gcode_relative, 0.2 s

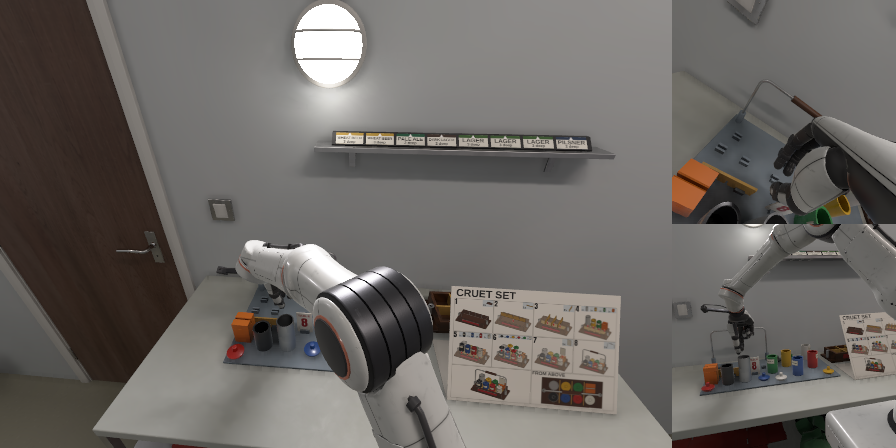R 691 384 138, 4 -3 -100, 99 -10 5, 20, tips 22 46 177, 33 87 178, 9 87 178, -14 57 94, -30 55 84. Base. Camera 32 166 785, 87 7 -49, 8 -100 0

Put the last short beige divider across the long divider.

G91 G1 X-3.5 Y27.9 Z-13.9 A0.0 B-0.3 C3.8 S19.6
